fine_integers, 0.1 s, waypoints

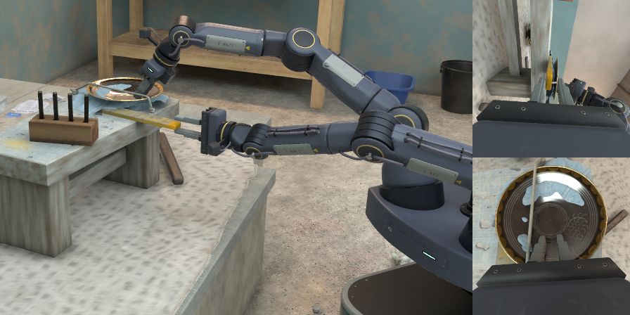R 576 -699 289, 36 -42 -83, -77 -64 0, 22. L 553 -487 266, 59 -81 0, 0 0 100, 24. Camera 1256 1070 878, -45 -81 -38, -88 47 4
57563,-69888,28891,25324,-11835,7638,2175,55276,-48676,26568,15157,4904,4905,2381

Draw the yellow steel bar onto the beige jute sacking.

57529,-69859,28515,25380,-11935,7541,2187,55278,-48622,26334,15201,4807,4830,2381
